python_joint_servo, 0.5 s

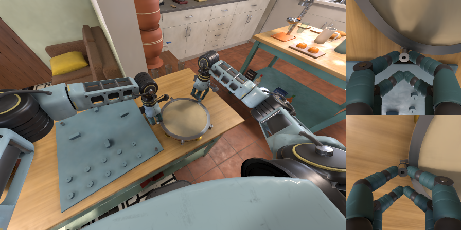R joints 51 45 -43 85 -119 102 91, 529 -308 65, 0 1 -100, -42 91 1, 9, tips 19 -14 130, 19 12 130, -19 6 128, -19 -5 129. L joints 92 9 -104 84 -86 77 -88, 454 -28 65, 0 0 -100, -96 -29 0, 10, tips 19 14 131, 19 -12 130, -19 -6 128, -19 6 128. Torso joints 683. Base. Head -18 54. Camera 124 -23 553, 55 -17 -82, -30 -95 0
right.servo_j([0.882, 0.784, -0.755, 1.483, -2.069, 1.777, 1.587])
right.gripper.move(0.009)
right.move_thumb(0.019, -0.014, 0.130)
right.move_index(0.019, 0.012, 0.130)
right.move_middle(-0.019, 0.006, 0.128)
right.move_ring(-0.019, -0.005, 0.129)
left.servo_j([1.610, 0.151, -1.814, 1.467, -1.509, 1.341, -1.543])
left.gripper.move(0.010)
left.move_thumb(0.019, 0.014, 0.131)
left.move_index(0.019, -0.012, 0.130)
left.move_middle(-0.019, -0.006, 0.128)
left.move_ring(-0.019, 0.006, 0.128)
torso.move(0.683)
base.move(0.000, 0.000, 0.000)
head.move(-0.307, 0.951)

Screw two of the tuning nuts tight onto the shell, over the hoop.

right.servo_j([0.790, 0.758, -0.600, 1.489, -2.169, 1.836, 2.728])
right.gripper.move(0.000)
right.move_thumb(0.019, -0.004, 0.126)
right.move_index(0.018, -0.006, 0.122)
right.move_middle(-0.019, -0.006, 0.122)
right.move_ring(-0.019, 0.007, 0.122)
left.servo_j([1.579, 0.115, -1.782, 1.365, -1.527, 1.364, -2.791])
left.gripper.move(0.000)
left.move_thumb(0.019, 0.005, 0.127)
left.move_index(0.019, 0.003, 0.123)
left.move_middle(-0.019, 0.002, 0.124)
left.move_ring(-0.019, -0.002, 0.124)
